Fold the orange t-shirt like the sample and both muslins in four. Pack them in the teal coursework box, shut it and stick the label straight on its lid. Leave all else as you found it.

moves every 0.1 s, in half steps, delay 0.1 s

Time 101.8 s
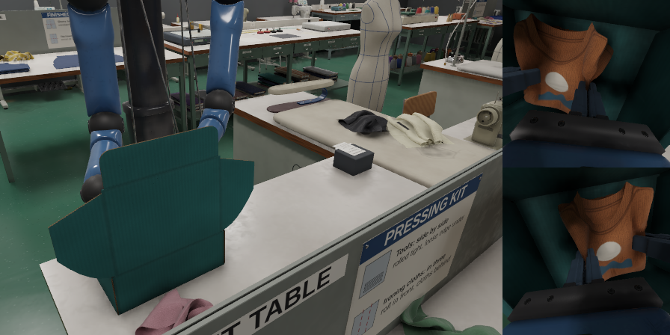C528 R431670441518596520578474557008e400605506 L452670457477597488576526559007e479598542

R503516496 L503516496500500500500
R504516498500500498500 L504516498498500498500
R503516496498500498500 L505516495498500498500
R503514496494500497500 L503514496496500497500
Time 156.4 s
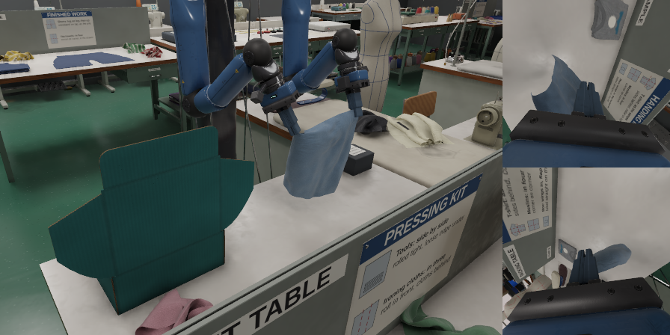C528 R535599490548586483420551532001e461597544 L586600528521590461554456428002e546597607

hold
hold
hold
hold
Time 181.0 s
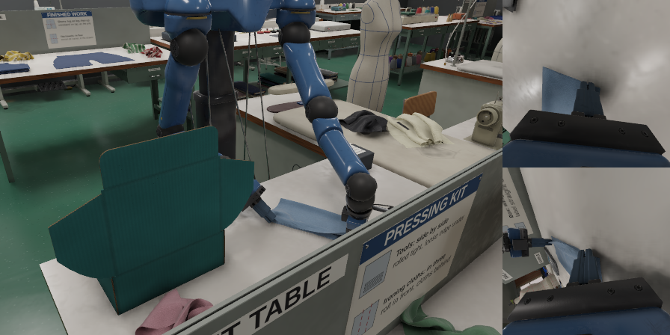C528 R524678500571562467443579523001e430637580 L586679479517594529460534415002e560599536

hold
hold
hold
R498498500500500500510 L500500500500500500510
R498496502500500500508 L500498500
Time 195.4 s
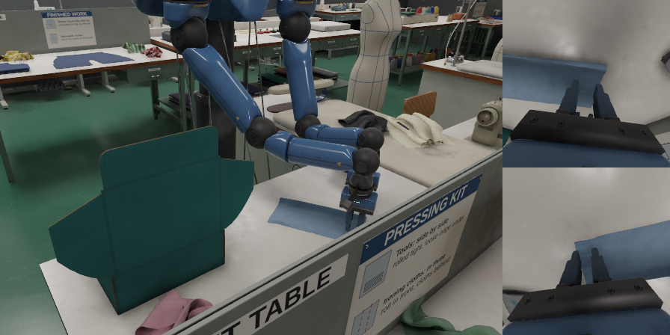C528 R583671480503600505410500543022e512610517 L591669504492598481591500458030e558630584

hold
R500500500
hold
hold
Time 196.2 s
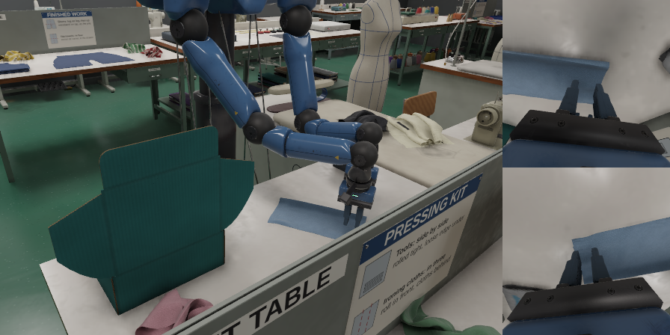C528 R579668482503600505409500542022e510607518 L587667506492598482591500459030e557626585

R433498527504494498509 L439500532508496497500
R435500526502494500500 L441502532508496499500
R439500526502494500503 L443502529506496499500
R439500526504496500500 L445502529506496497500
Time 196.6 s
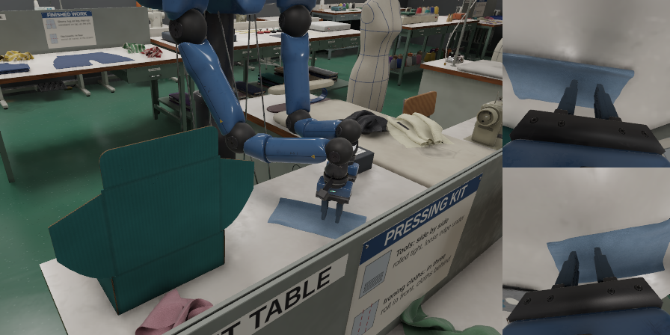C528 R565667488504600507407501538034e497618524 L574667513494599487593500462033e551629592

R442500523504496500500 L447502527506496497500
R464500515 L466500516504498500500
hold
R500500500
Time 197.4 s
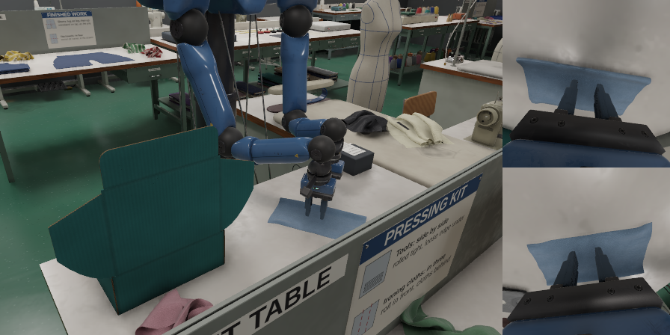C528 R555667492504599509407501536034e487624529 L565667517496599490593501464033e547630597

R503540508494502503503 L500540502500502500500
R503548512494502503500 L502548500
R505544509494502503500 L502544498500502500500
R503532506 L500532500
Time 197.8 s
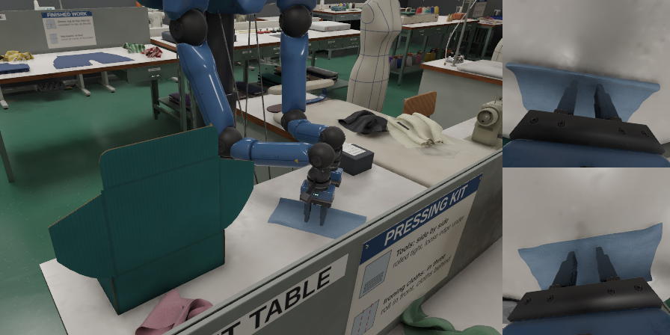C528 R556676494503600505407500537037e486625531 L565675517496599491593501463036e547631598

R500520502 L500520502
R500514500 L500514500
R500512500 L498512500
R500508500 L500508500
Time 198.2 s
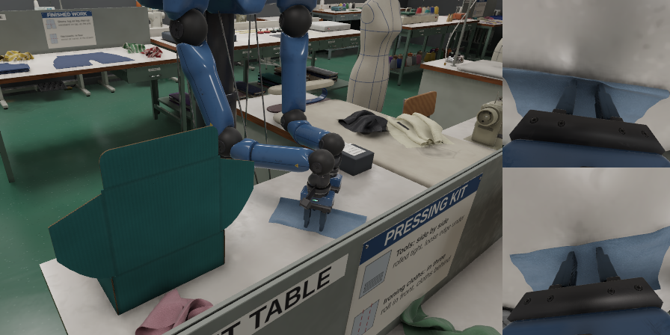C528 R556680494502600505407500537037e486625532 L566680517496599491593501463036e546631599

hold
R500502500500500500497
R500502500500500500494 L500502502500500500496
hold
hold
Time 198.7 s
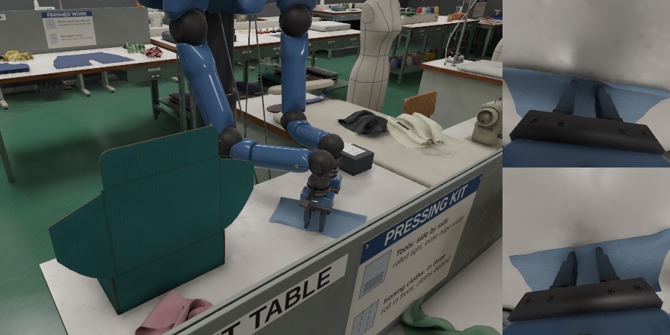C528 R556681494502600504407500537031e486625532 L566680517496599490593500463036e546631599

hold
hold
hold
R500502500500500500497 L500502500500500502496
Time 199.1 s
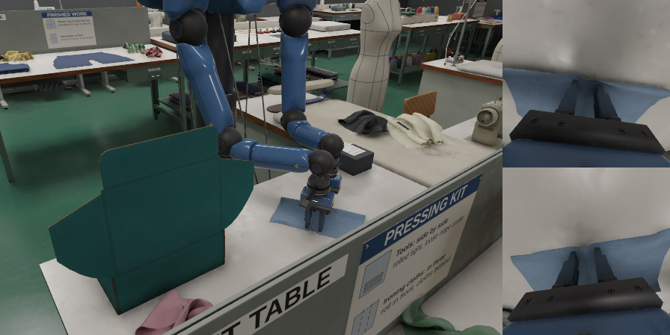C528 R556681494502600504407500537031e486625532 L566680517496599490593500463032e546631599

hold
L500502500500500500500
hold
hold
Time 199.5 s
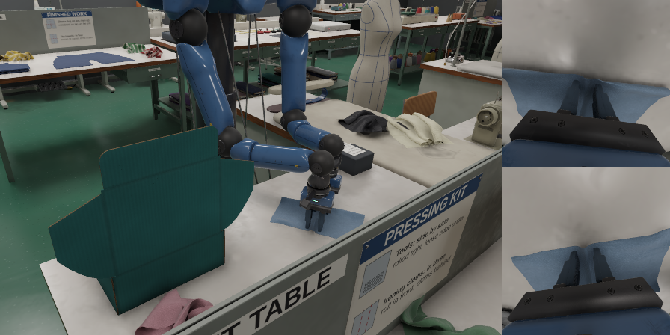C528 R556681494502600504407500537028e486625532 L566680517496599490593500463028e546631599

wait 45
R500502500500500500495 L500502500500500500496
hold
hold
hold
hold
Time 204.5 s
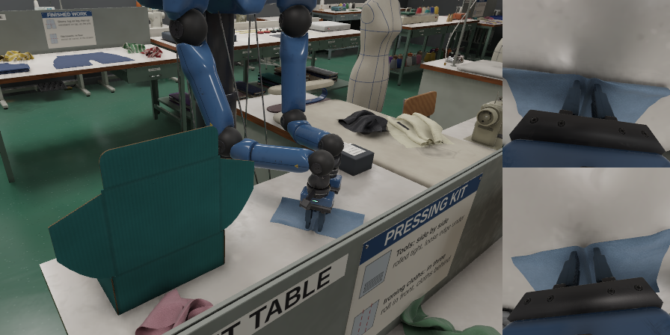C528 R556681494502600504407500537028e486625532 L565680517496599490593500463024e546631599

hold
R500502500500500500496 L500502500500500500496
hold
hold
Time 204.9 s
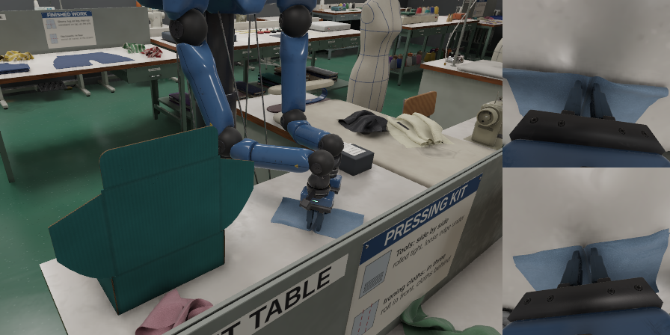C528 R556681494502600504407501537019e486625532 L565681517496599490593500463020e546631599

hold
R500502500500500500496 L500500500500500500496
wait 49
R500502500502500500496 L500502500500500500496
hold
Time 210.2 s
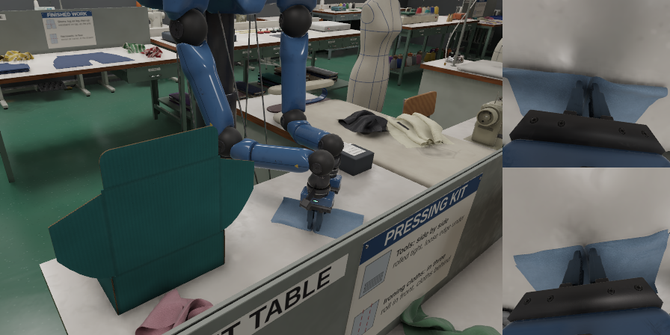C528 R556681494502600504407501537016e486625532 L565680517496599490593500463016e546631599

R500502500500500500500 L500500500500500500495
hold
hold
hold
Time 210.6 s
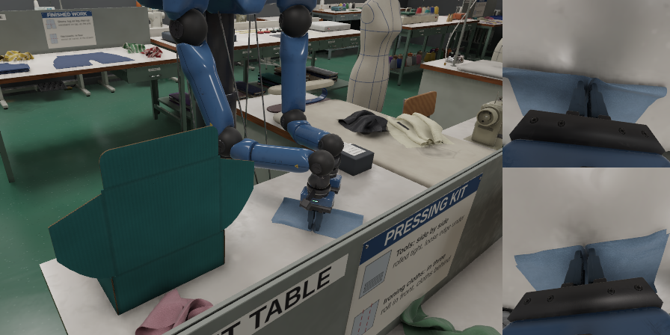C528 R556681494502600504407501537012e486625532 L565680517496599490593500463011e546631599

R498502500500500500497 L502502500500500500497
hold
hold
R500502500500500500495 L500502500500500500495
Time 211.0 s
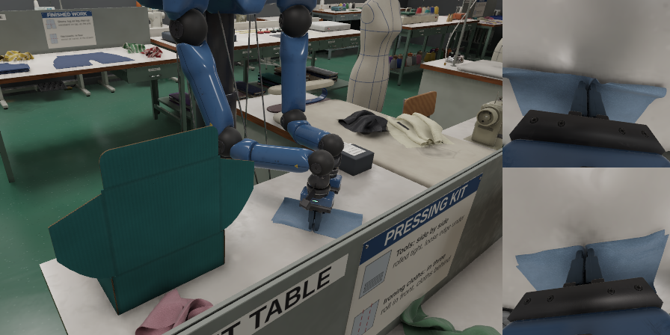C528 R556681494502600504407501537008e486625532 L565680517496599490593500463007e546631599

hold
hold
hold
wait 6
R500492500 L500492500
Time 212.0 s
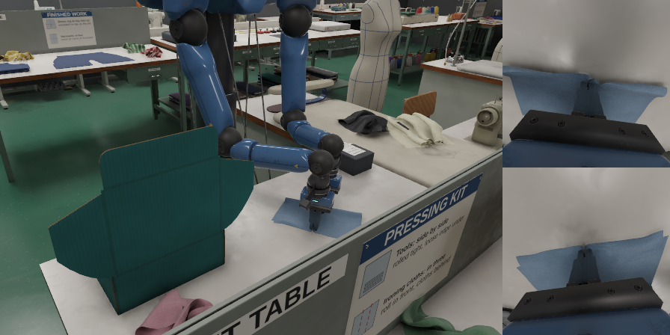C528 R556681494502600504407501537002e486625532 L565681517496599490593500463002e546631599

R500482500 L500482500
R500476500 L500476500
R500474500 L500476500
R500474500 L500476500
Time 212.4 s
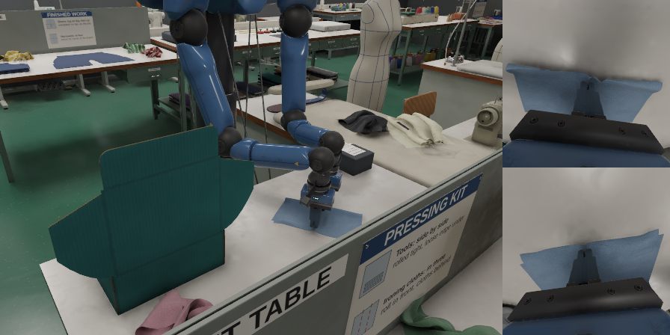C528 R556678494502600504407501537002e486625532 L566677517496599490593500463002e546631599

R500476500 L500478500
R500486500 L500486500
hold
hold
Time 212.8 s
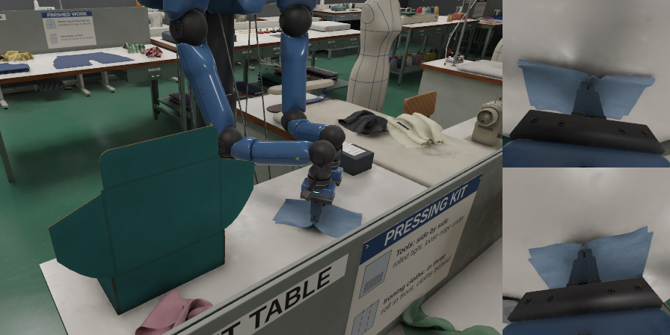C528 R556673494503600504407501537002e486625532 L566673517496599490593500463002e547631598

R500510500 L500510500
R498522500 L500520500
R498526500 L498524500
R500524498 L498524500
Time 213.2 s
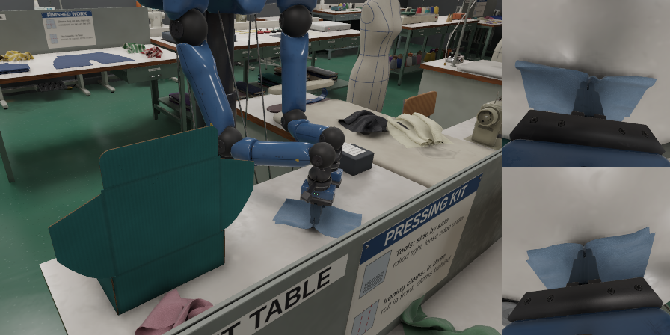C528 R556675494502600504407501537002e486625532 L566675517496599490593500463002e546631599

R500518498 L500518498
R500512498 L500512498
R498508500 L500508500
R498508500500500500510 L498506500500500500510
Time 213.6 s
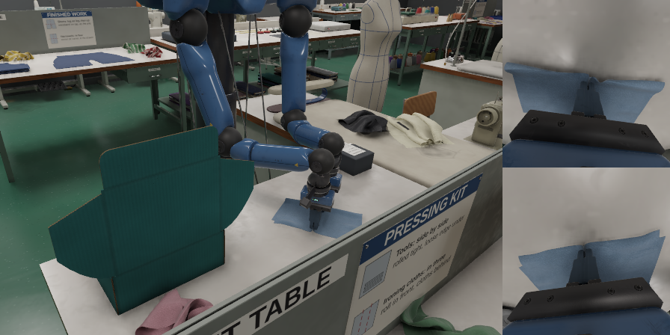C528 R556680493502600504407501537002e486625532 L565679517496599490593500463002e546631599

L498504500
L500502500
R500500500
hold
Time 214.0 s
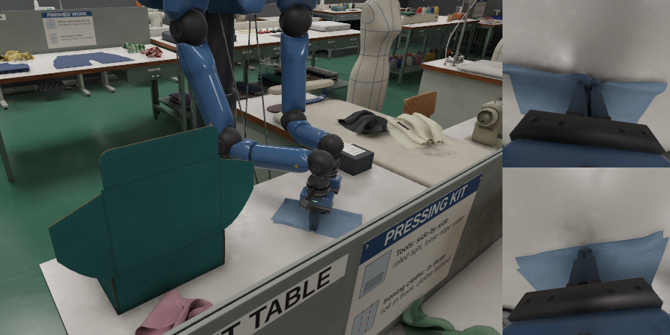C528 R556681493502600504407501537006e486625532 L565680517496599490593500463012e546631599

hold
R500500500500500500506 L500500500500500500506
hold
R500500500500500500506 L500500500500500500506
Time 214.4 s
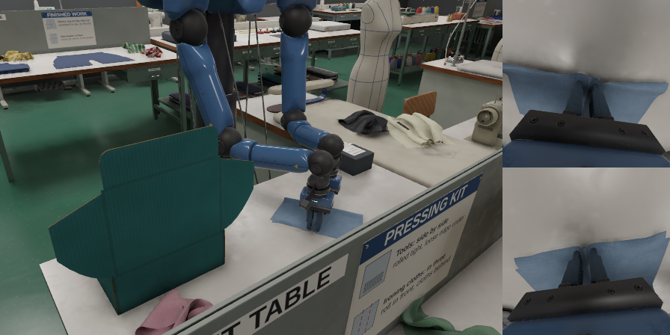C528 R556681493502600504407501537018e486625532 L565681517496599490593500463018e546631599

hold
R500500500500500500506 L500500498500500500506
hold
R500500498500500500506 L498500500500500500506
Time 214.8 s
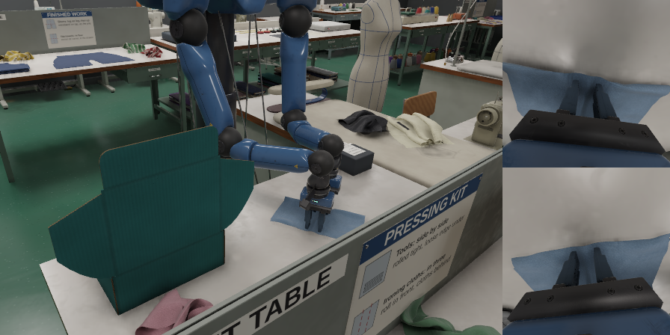C528 R556681493502600504407501537030e486625532 L565681517496599490593500463030e546631599

hold
L500500500
hold
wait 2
R498498498500500500503 L500496498500500500503
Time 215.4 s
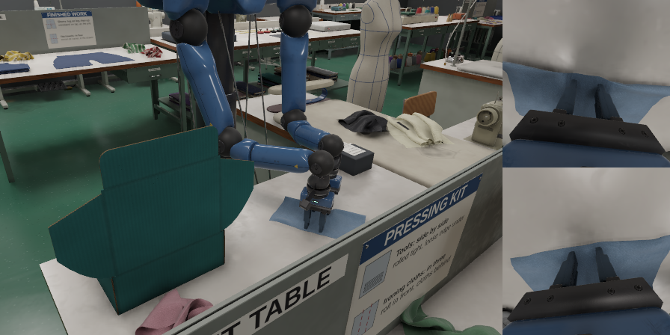C528 R556681493502600504407501537036e486625531 L565681516496599490593500463036e546631599

R492480499502500500500 L501480496
R484464500504500498500 L505464489
R466466504502500498500 L514464470
R449478508498500498497 L524474453502500500497
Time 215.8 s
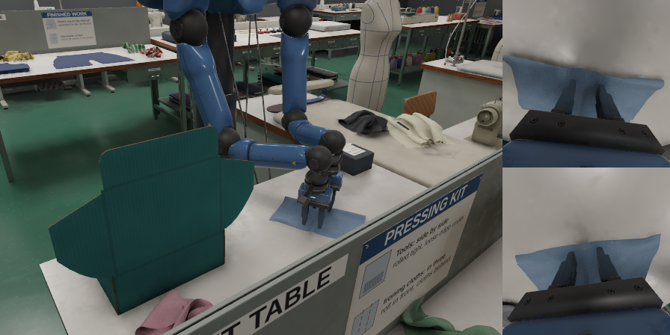C528 R553676493503600506407501537039e484625532 L566676515496599490593500463039e547630597

R440482507496500499500 L531478444
R440482507496500500495 L533478441502500500495
R441482509496500500500 L531478442
R443484509496500499500 L529480444500500498500
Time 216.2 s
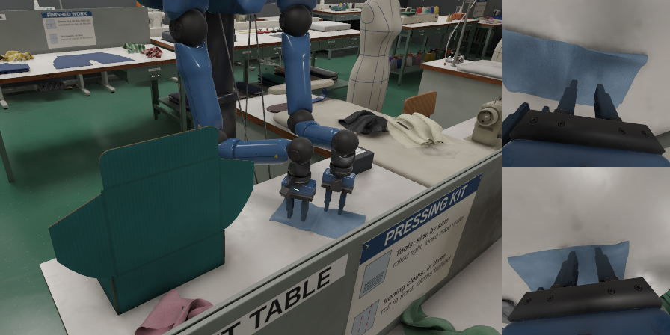C528 R540671495504600503407503537034e474629537 L573671502496600492593501463034e551627584

R455492510496500500500 L526488446502500498500
R469498508494500503500 L522498451
R475500507495500505500 L520502451502500498500
R477500507494500503497 L520504451502500498500
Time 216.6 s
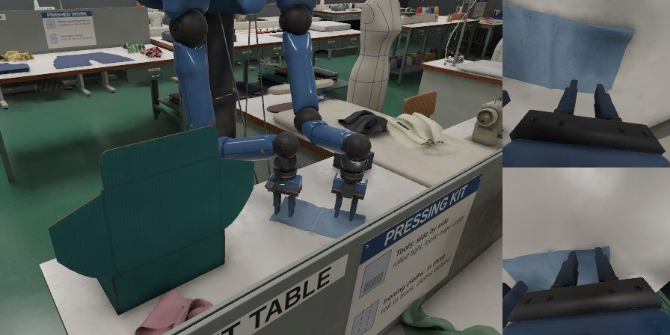C528 R531670497504600499407504537034e466631542 L578669491497600493593501463034e556620572

R475500507494500503500 L518502451502500498500
R477500507496500502500 L517502456502500498500
R484500504498500502500 L509500473
hold
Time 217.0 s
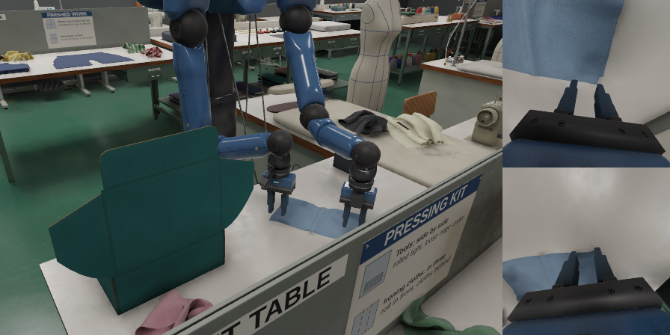C528 R526670498502600495407504537031e462632545 L582670481498600495593500463034e559613561

hold
hold
hold
L500500500
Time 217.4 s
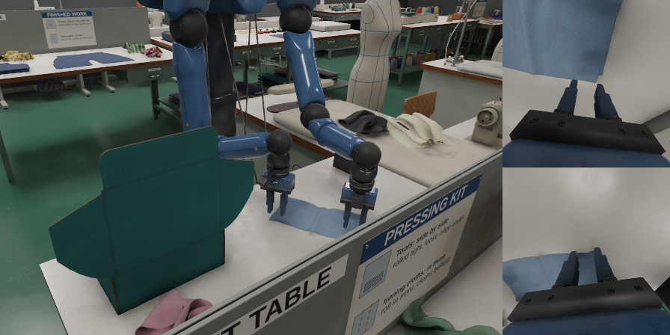C528 R526670498502600495407503537031e462632545 L582670480498600495593500463034e559612560

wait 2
R504516503500500502500 L500516498502500500497
R507532507500500504500 L499532494502500500496
R507536509500500504500 L499536492502500500500
R507534507502500504500 L499534492
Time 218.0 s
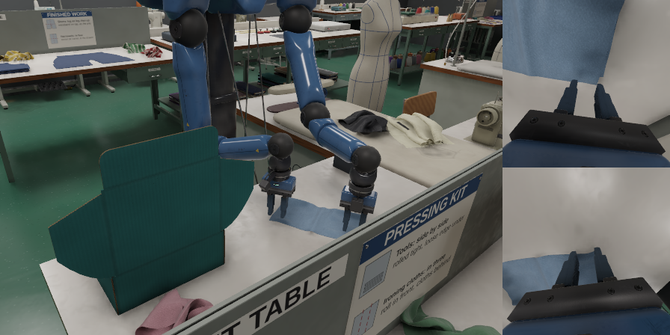C528 R527673499500600496407502537031e462632545 L582673480498600496593500463034e559611558

R504526503 L500526496
R502518502 L500516500
R500514502 L500512500
R498512502 L500512500
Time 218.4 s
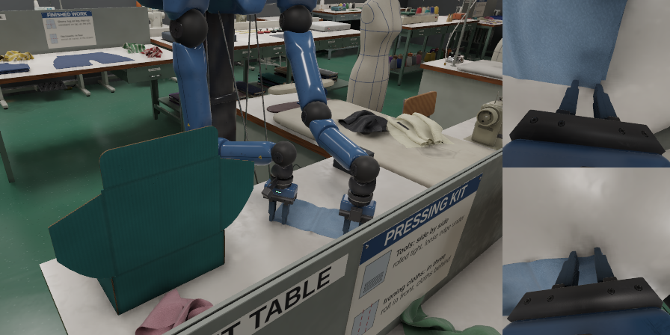C528 R528679500498600497407500537031e462632545 L582679479498600496593500463030e560610556

R498506500500500500497 L500506500
R500502500500500500505 L500502500500500500496
R502502498 L498502500
R502502498500500500490 L496502502500500500492
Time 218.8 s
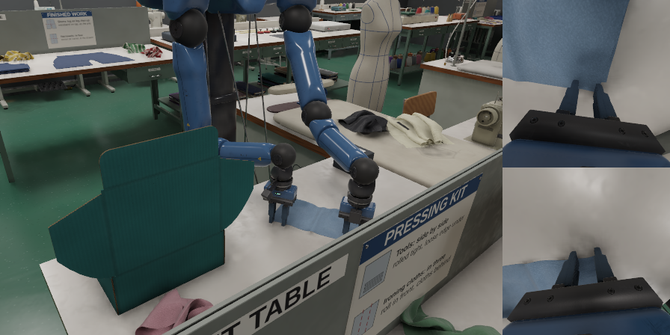C528 R528681500499600497407500537031e462632545 L582681479498600496593500463030e560609556

R504502498 L494502503
R504502498500500500497 L496502502500500500496
R504502498 L496502502
R504502498500500500496 L496502502500500500496
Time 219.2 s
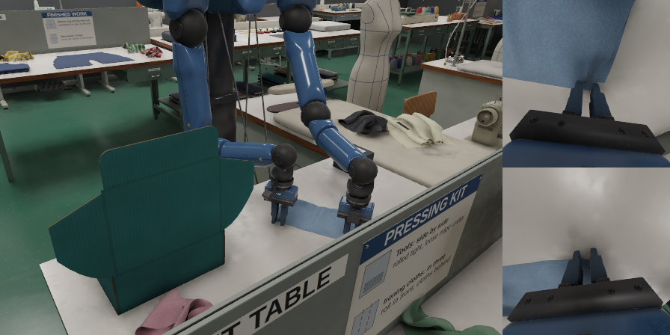C528 R529681499499600497407500537018e463632545 L581681479498600496593500463018e559610557

R506502497 L496502502
R506502499500500500496 L496502502500500500496
R504502500 L494502503
R504502498500500500497 L494502503500500500497
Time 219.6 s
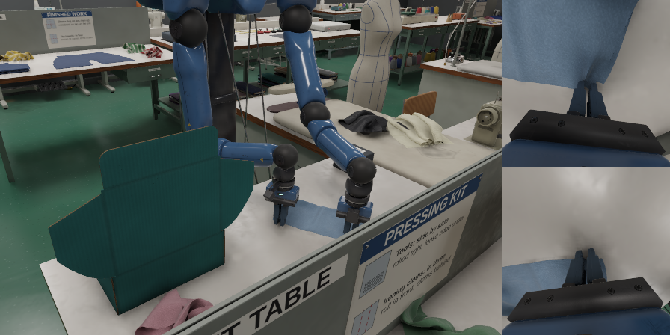C528 R530681499499600497407500537010e464631544 L580681479499600496593500463010e559611557

R504502498 L496502502
R504502498 L496502502
L498502500
hold
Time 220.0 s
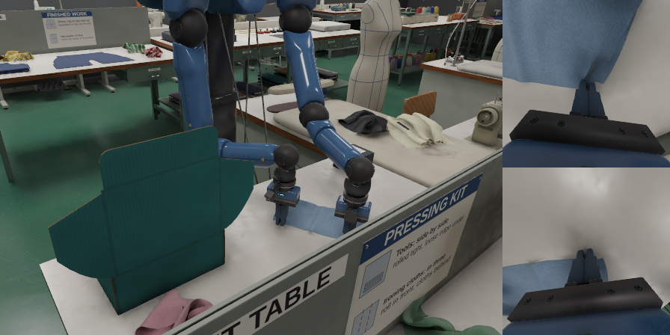C528 R530681499499600497407500537005e464631544 L579681480499600496593500463005e558611558

R502502500498502500495 L500502500502500500495
hold
R502502498500500500500 L498502500
hold
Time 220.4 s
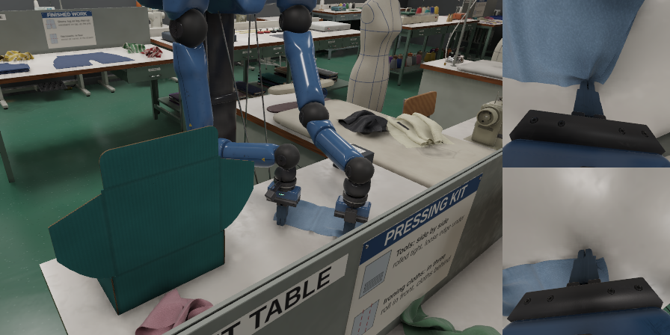C528 R531681499499600496407500537001e465631544 L579681480499600497593500462001e558611558

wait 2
R502502500
hold
R502500500 L500500502
R502490502498500498500 L500490504498500502500
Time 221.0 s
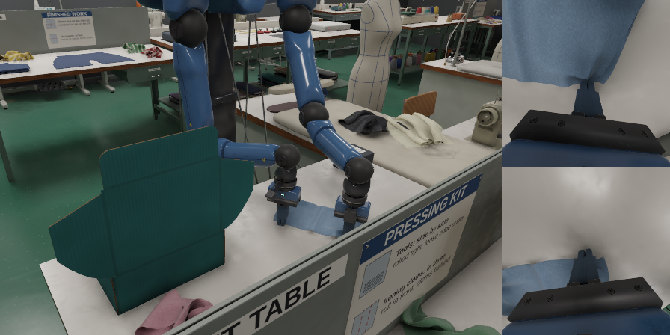C528 R531681499499600497407500537001e465631543 L579681480499600497593500462001e558611558

R502480504496500497500 L503478506496500502500
R501474506496500497500 L503472506494500501500
R501474506 L503474506
R500482504498500498500 L502482504498498502500
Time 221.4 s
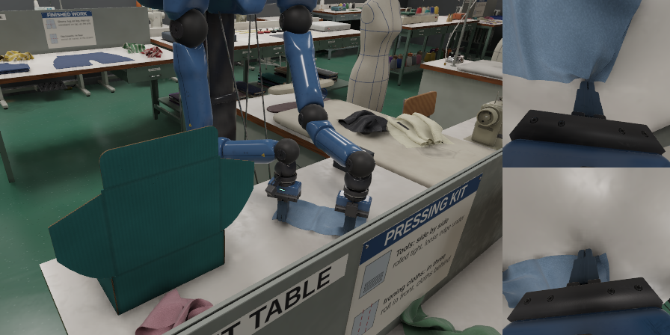C528 R531676499501600494407503537001e464632544 L579677481498600494593500462001e558613561

hold
L500500500500500500500
hold
hold
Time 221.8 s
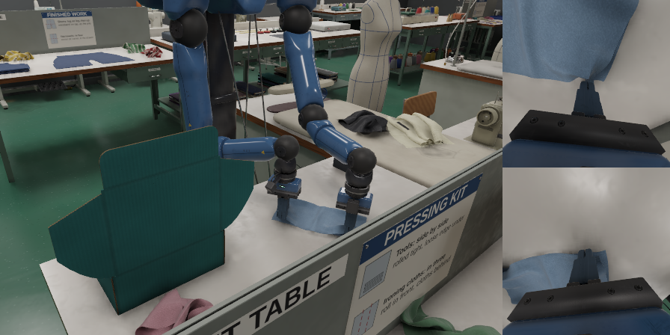C528 R531675500501600493407504537001e464632545 L580675481497600494593500463001e558614562

hold
R501482508496500497500 L503482508494500501500
R504464518489500493500 L508464517486500502500
R505456522487498492500 L511456523484500502500
R505454526489498489500 L509456525486498502500
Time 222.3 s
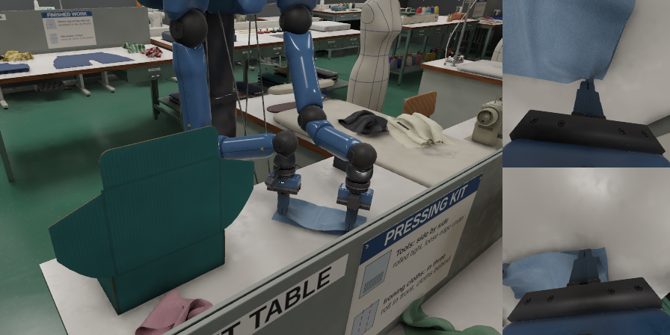C528 R532671501504599490407507537001e462632546 L581671483497599489593499463001e558617566

R510454535489498489500 L515454536484498504500
R518452546489498489500 L520452548481500506500
R523452552488498487500 L523452554479500507500
R523452554486498488500 L523454558479500509500
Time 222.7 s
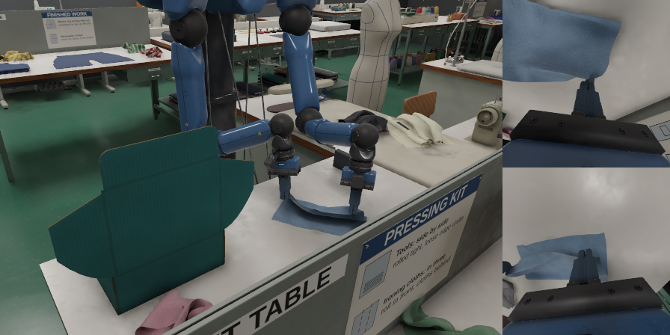C528 R534661509512597481408518534001e458632548 L584661491494597476593497464001e558623577

R523464554489498489500 L523464558481500506500
R523478556493498491500 L523478558483498506500
R521484556495498491500 L523486556483498506500
R521488554495498491500 L523488556483500506500
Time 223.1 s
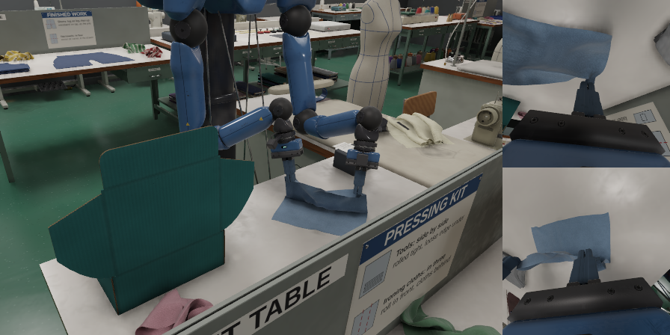C528 R539653521520594473409528531001e456632549 L589653504489592461594496465001e557628590

R520496550 L521494552487500506500
R520504546500500496500 L518504548491500505500
R517508542 L518510544492500503500
R517510540500498498500 L517510540492500503500
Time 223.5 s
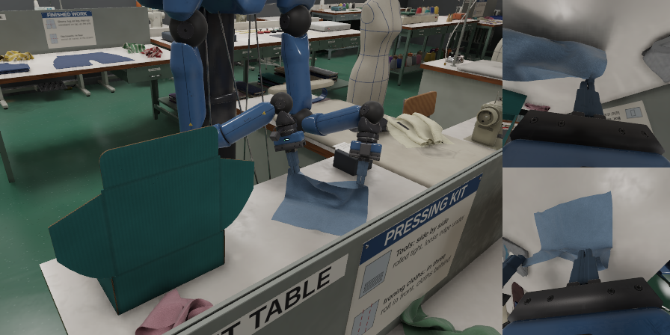C528 R544652532525592470411534529001e457632549 L593652515485586452594497465001e554630600

R512510531 L514510531494500503500
R509510521500500502500 L509512523496498502500
R506510515 L506512517496498502500
R506508513502500502500 L506510515496500500500
